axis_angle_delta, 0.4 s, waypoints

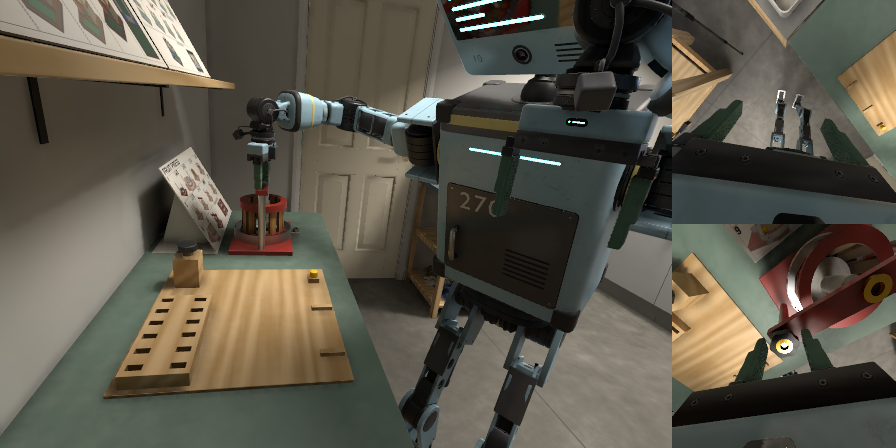R 282 -633 234, -1 0 -100, -80 -59 1, 48. L 402 159 384, 0 0 -100, 0 -100 0, 110. Base. Camera 852 258 494, -67 -66 -34, -72 69 8

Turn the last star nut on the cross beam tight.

right position: 0.0 0.0 0.0; rotation: 0.01 0.00 1.00 53.8
left position: 0.0 0.0 0.0; rotation: -0.87 -0.38 0.31 0.2
base: 0.1 0.0 0.0
